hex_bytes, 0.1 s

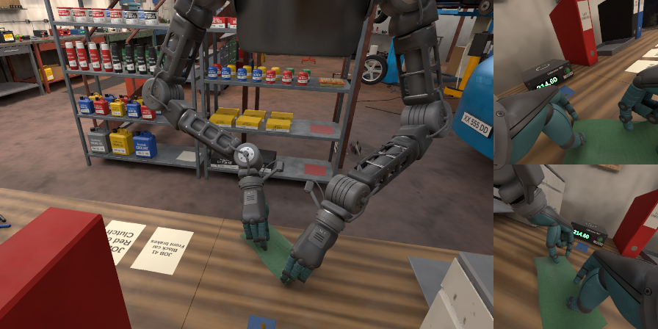R 64 521 560, 27 95 -19, -18 -14 -97, 16, tips 15 26 124, 15 69 125, 6 44 74, -10 40 66. L 112 520 461, -29 95 7, 51 9 86, 18, tips 15 -24 124, 15 -70 125, 6 -44 74, -10 -40 66. Base. Camera 539, 1 47 88, 100 -3 0

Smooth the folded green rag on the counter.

8447917FF7E77FF7F7CF58067EF8088008008008008008008008008008897E782F7BC8138B8CFD800800800800800800800800800800800800800800800
